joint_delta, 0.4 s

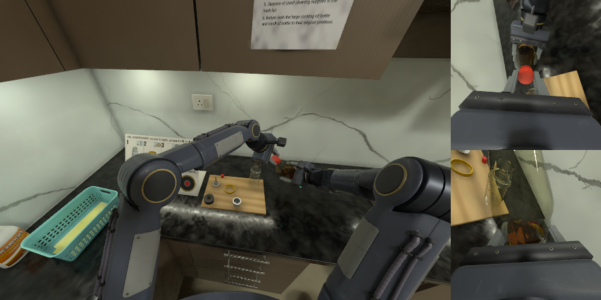R joints 8 25 -23 101 78 38 15, 586 -326 150, 76 37 -54, 65 -46 60, 74. L joints -37 49 6 59 3 49 88, 538 -230 275, 23 -63 -74, -71 41 -58, 31. Torso joints 509. Base. Camera 61 -6 678, 80 -3 -59, -4 -100 0

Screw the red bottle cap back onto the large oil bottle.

R500499500500499501501497 L478497453498547508697494 B500500500
